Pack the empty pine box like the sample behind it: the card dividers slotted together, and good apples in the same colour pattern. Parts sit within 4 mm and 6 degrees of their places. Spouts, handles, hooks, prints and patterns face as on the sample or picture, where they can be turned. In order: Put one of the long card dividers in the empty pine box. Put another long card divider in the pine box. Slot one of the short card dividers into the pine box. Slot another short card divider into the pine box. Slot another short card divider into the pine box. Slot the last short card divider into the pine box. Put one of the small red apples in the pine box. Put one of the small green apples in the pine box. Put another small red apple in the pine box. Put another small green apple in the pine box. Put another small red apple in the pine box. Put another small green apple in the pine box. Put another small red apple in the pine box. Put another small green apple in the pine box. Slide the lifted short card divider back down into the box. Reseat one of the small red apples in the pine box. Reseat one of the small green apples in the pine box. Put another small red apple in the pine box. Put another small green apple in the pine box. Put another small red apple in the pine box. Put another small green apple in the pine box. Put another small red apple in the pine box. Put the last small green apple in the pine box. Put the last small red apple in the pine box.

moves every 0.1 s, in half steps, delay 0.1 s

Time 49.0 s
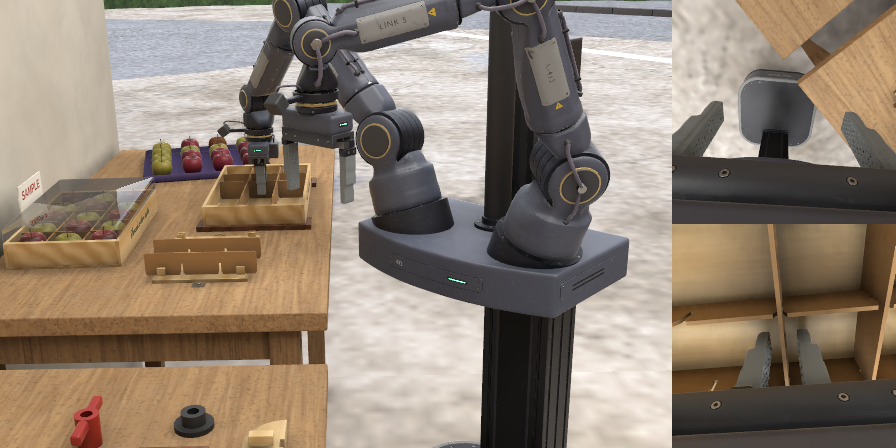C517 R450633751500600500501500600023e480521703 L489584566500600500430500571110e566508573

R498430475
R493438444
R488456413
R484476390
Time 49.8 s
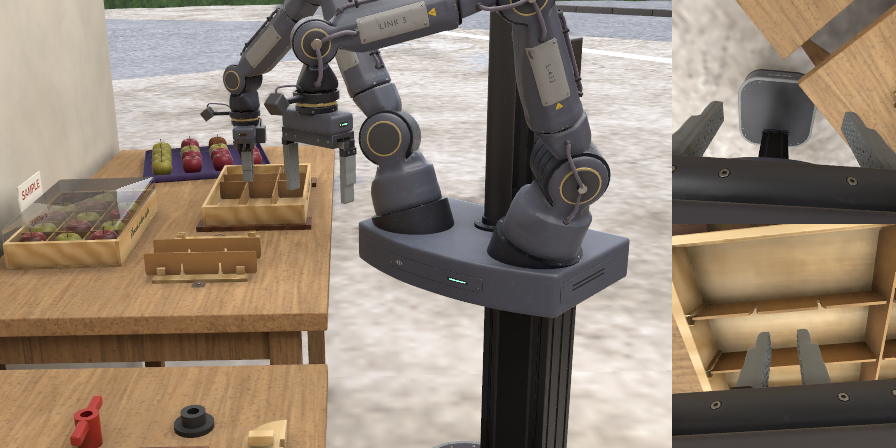C517 R445619720500600500501500600023e494508690 L489584566500600500430500571110e565508573

R483496384
R483496384
R483496384
R483496384
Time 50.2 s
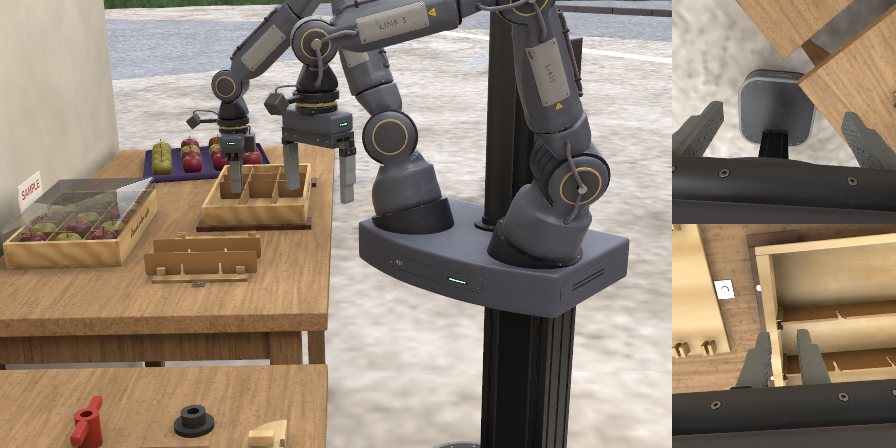C517 R440618696500600500501500600023e498506688 L489584566500600500430500571110e565508573

R483496384
R483496384
R481496383
R482498386
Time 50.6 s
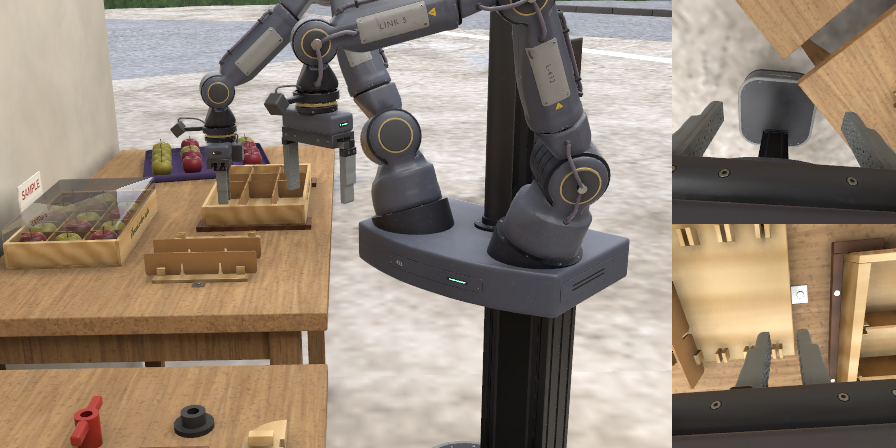C517 R437618675500600500501500600023e495507687 L489584566500600500430500571110e565508573

R484498388
R485504394
R487512407
R489520431
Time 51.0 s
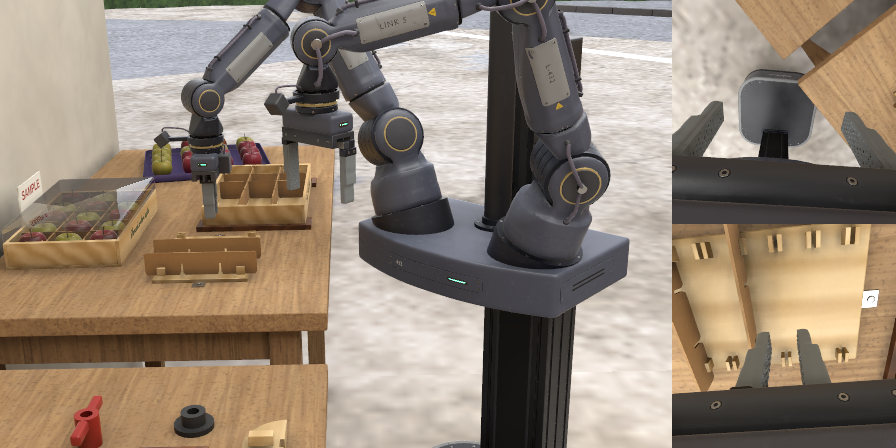C517 R433619650500600500501500600023e486510681 L489584566500600500430500571110e566508573

R495524457
R499518480
R501508494
R502500500
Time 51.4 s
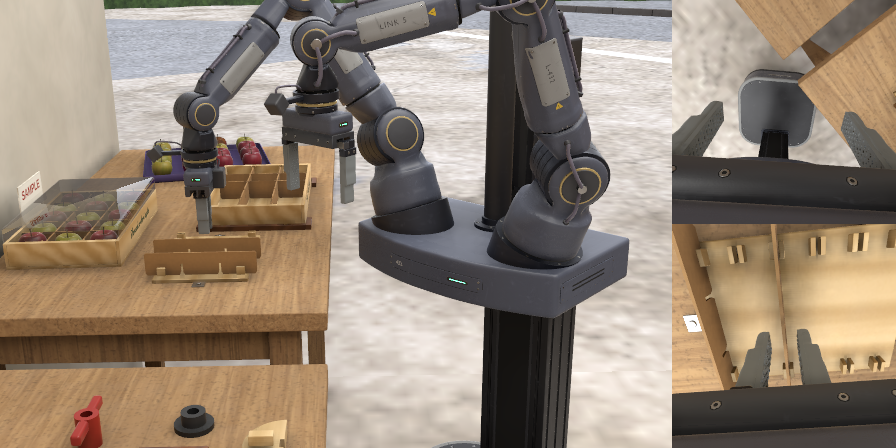C517 R431623642500600500501500600023e480512676 L489584566500600500430500571110e566508573

hold
hold
hold
R502512498
R502528498
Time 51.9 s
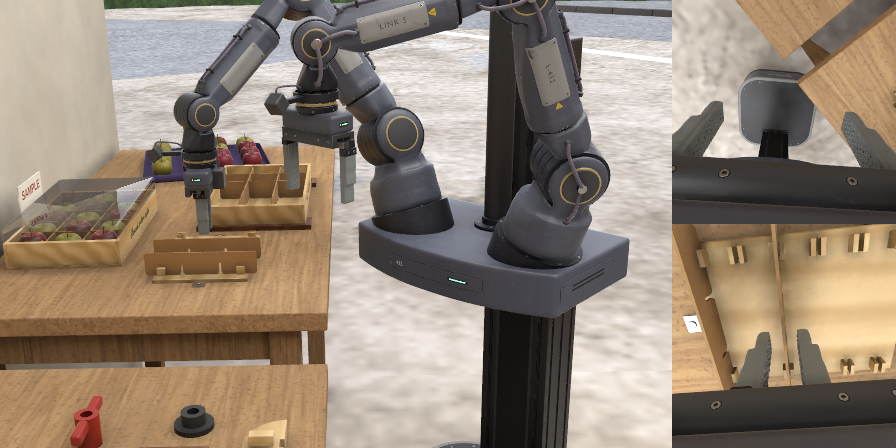C517 R431623642500600500501500600023e480513676 L489584566500600500430500571110e566508573

R504544501
R504546501e469520493
R502540500
R502528500
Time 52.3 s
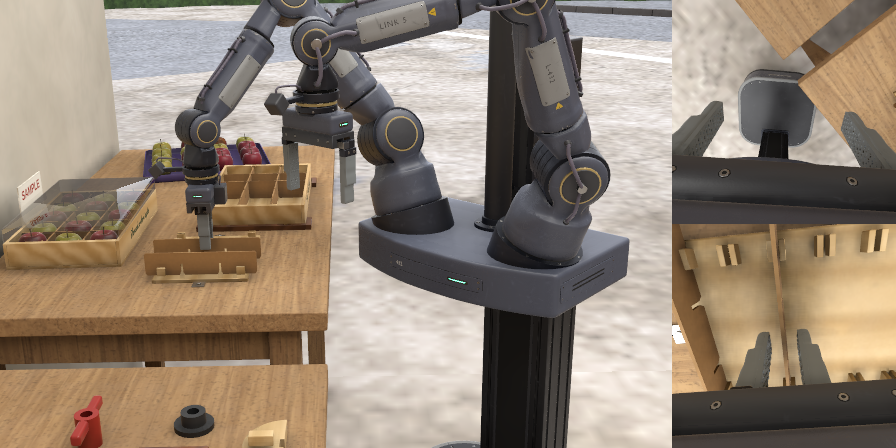C517 R431632642500600500501500600023e475515674 L489584566500600500430500571110e566508573

R502514500
hold
hold
R502496500500500500477
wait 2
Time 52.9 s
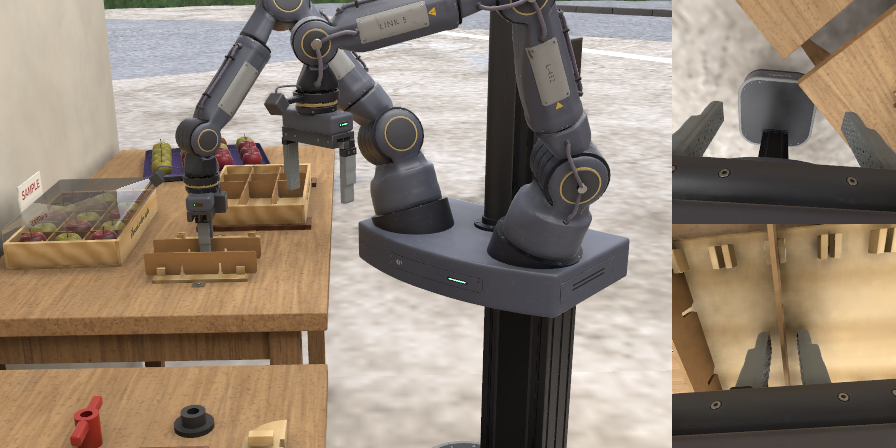C517 R431635642500600500501500600023e473517674 L489584566500600500430500571110e566508573

hold
hold
hold
hold
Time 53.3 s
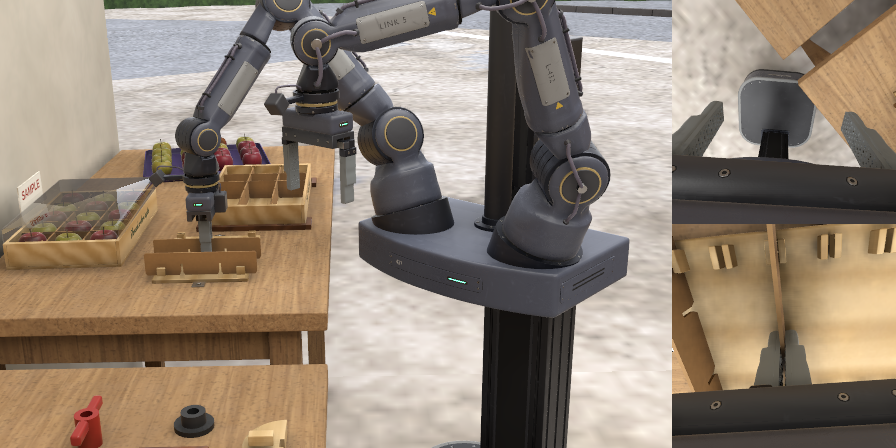C517 R431635642500600500501500600003e473517674 L489584566500600500430500571110e566508573

hold
R502478500
R503456505
R508440526
R514438553
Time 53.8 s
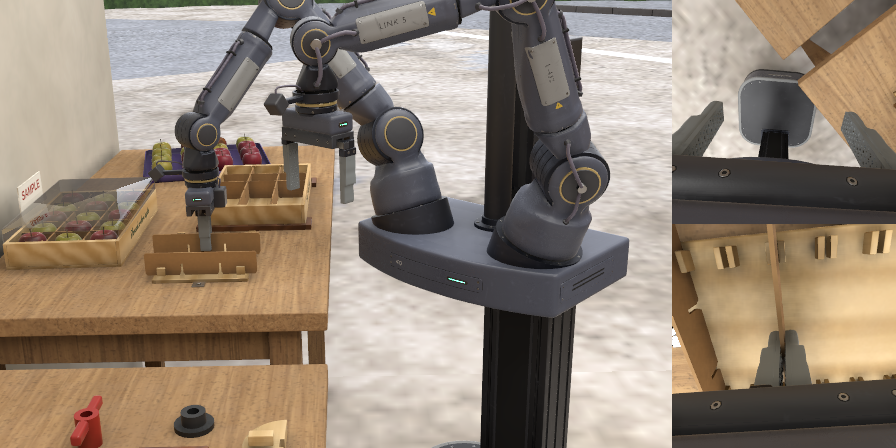C517 R431632642500600500501500600002e475515675 L489584566500600500430500571110e566508573

R519452580
R524466599
R525480605
R525484607
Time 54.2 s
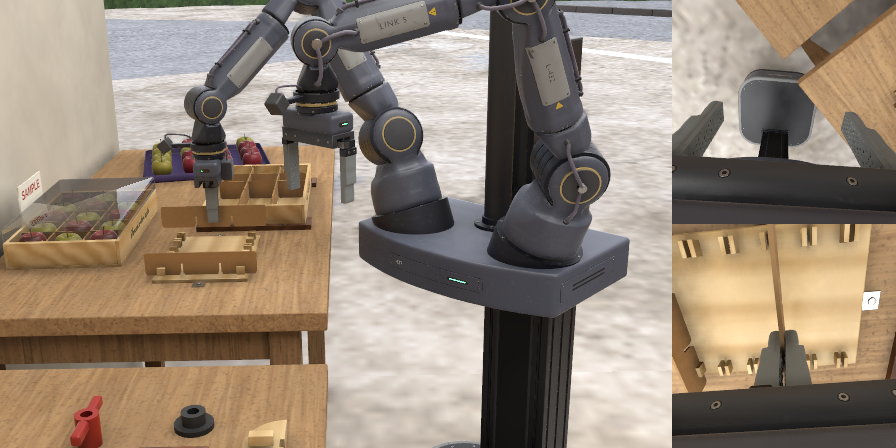C517 R434621657500600500501500600002e487510683 L489584566500600500430500571110e566508573

R525488609
R525488607
R525488609
R525486609
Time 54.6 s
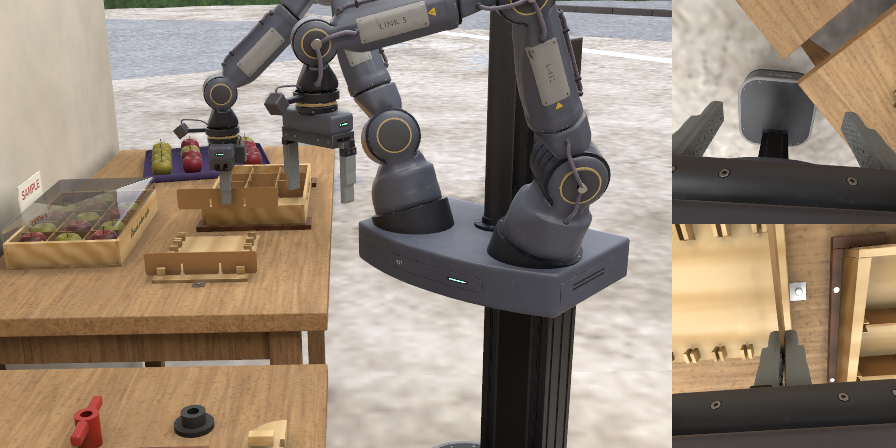C517 R439619679500600499501501600002e496507687 L489584566500600500430500571110e565508573

R525486607
R525486609
R523488605
R525488607
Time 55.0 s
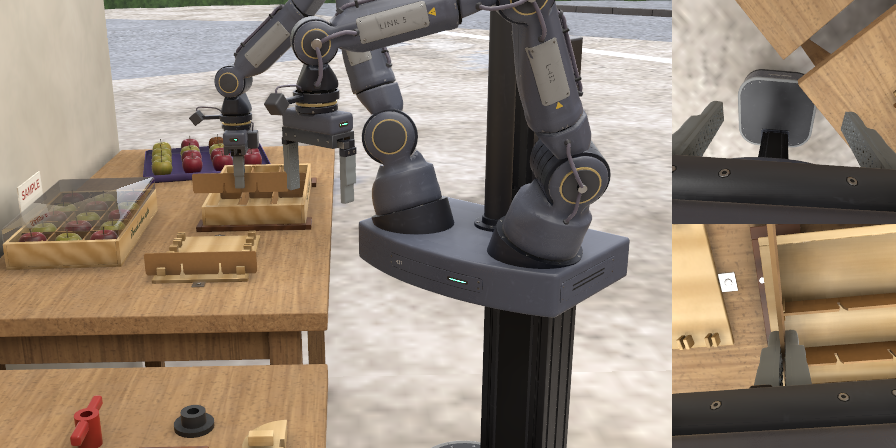C517 R443616701500600499501501600002e501505689 L489584566500600500430500571110e565508573

R523492605
R523498597
R520512586
R517524570
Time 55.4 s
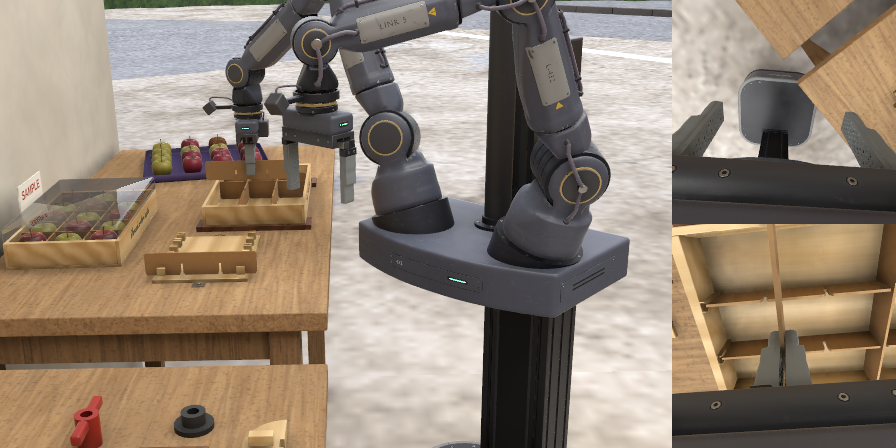C517 R448615723500600499501501600002e498506690 L489584566500600500430500571110e565508573

R513532545
R509532522
R505522505
hold
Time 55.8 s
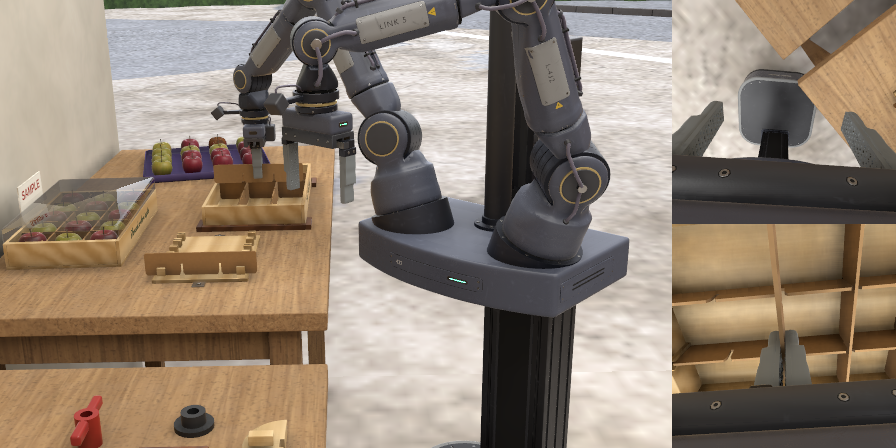C517 R450620733500600500501500600002e491510692 L489584566500600500430500571110e565508573

hold
hold
R502500500
R500502500
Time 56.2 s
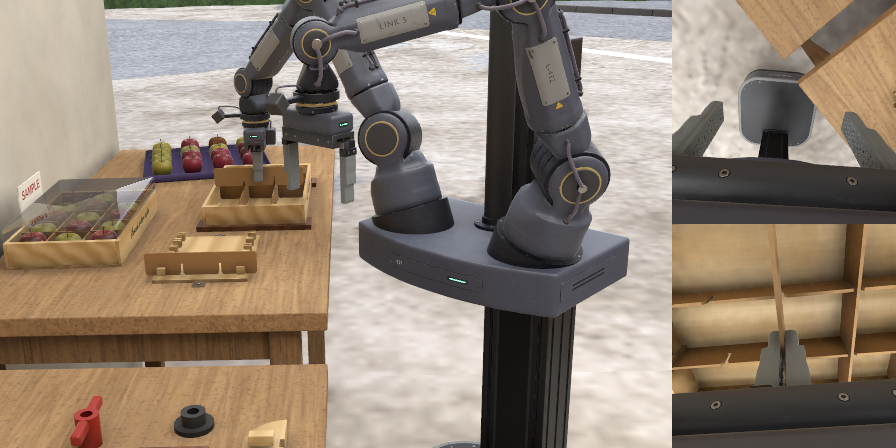C517 R450622733500600500501500600002e491510692 L489584566500600500430500571110e565508573

R502504500
R502506500
R504508501
R502508500
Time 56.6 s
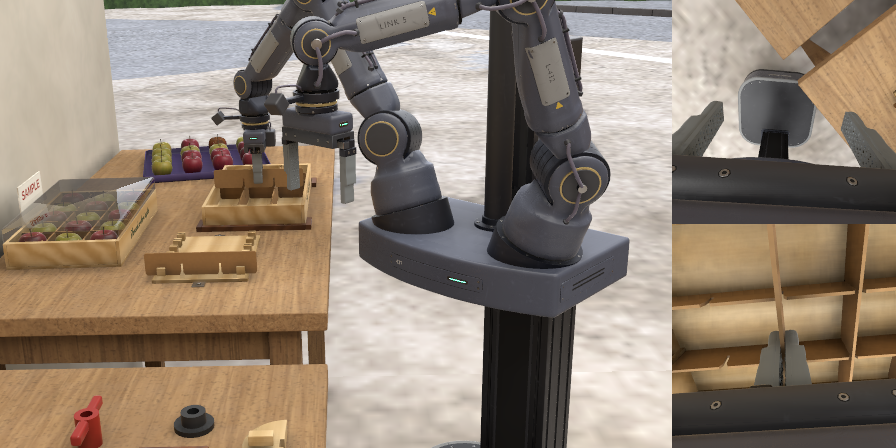C517 R450623733500600500501500600002e490511693 L489584566500600500430500571110e565508573

hold
hold
hold
R504510499
R504524499
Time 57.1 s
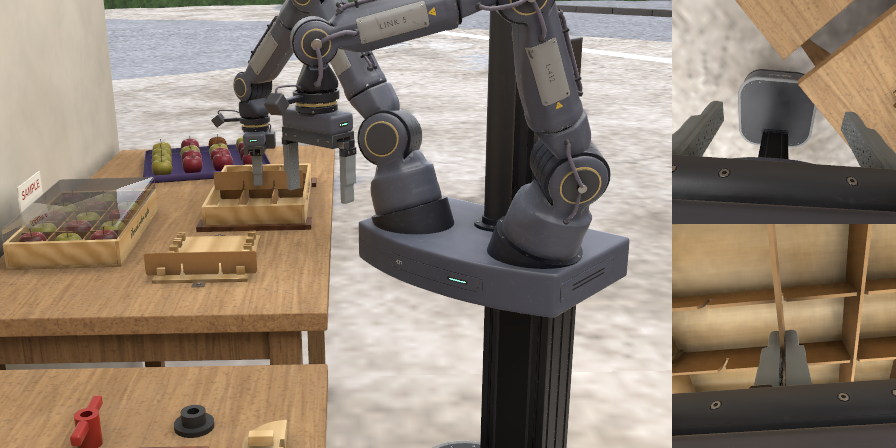C517 R450624733500600500501500600002e489511693 L489584566500600500430500571110e565508573

R502532500
R502534500
R502536498
R504532499
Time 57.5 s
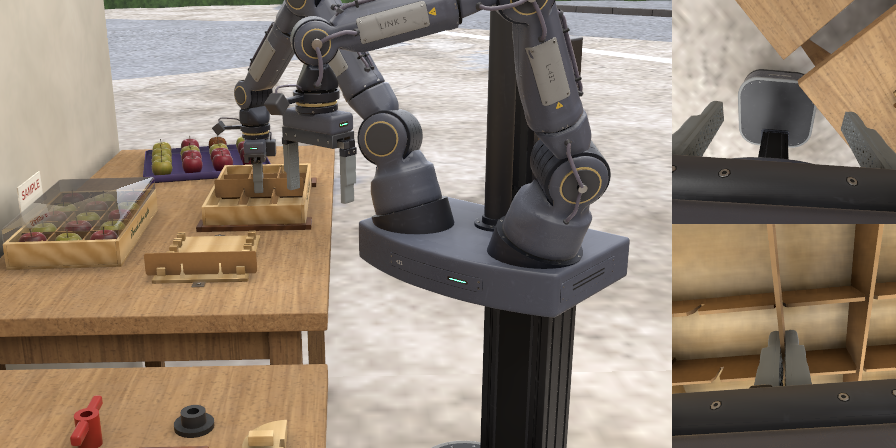C517 R450630733500600500501500600002e486514694 L489584566500600500430500571110e565508573

R504526499
R502518500
hold
hold
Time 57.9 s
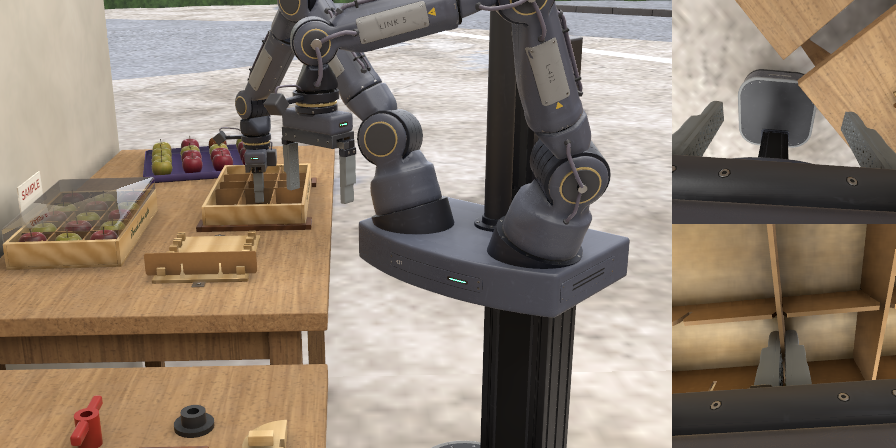C517 R450635733500600500501500600002e483516696 L489584566500600500430500571110e565508573

R502498500
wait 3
R504498499500500500521
hold
hold
R502498500
hold
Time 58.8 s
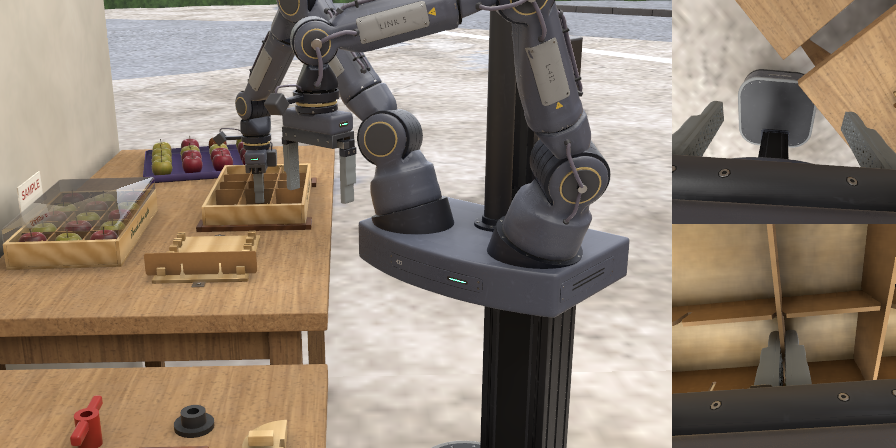C517 R450635733500600500501500600002e483516696 L489584566500600500430500571110e565508573

hold
hold
R502482500
R502460498
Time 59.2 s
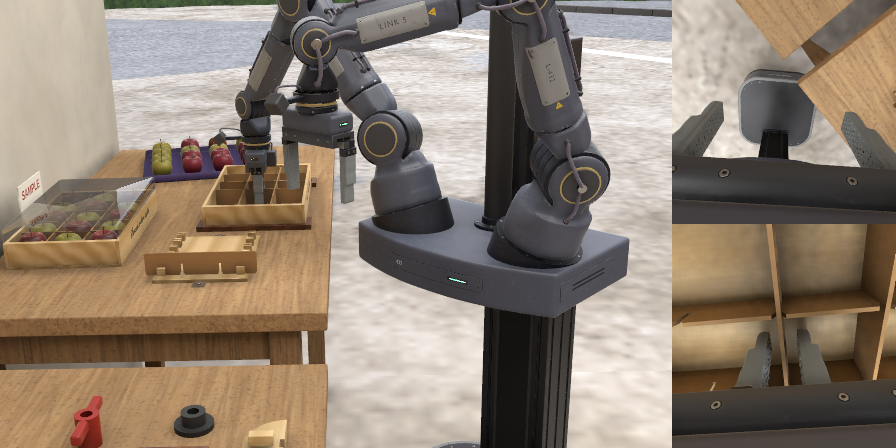C517 R450635733500600500501500600023e483516696 L489584566500600500430500571110e565508573

R500438488
R498430473
R491440442
R486458411
